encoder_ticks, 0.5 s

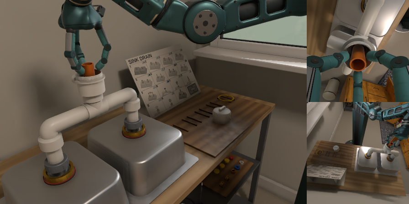R joints -89 70 57 -34 -100 -137, 152 603 383, 2 1 -100, -85 -52 -2, 38, tips 0 -27 152, 24 14 152, -23 14 152. Torso joints 672. Base. Camera -461 506 553, 90 -10 -43, -13 -99 -4
1033,2848,2691,1656,910,494,38,0,-27,152,24,14,152,-23,14,152,672,0,0,2048

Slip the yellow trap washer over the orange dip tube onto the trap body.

1086,2719,3092,1625,802,419,88,0,-52,152,45,26,152,-45,26,152,672,0,0,2048
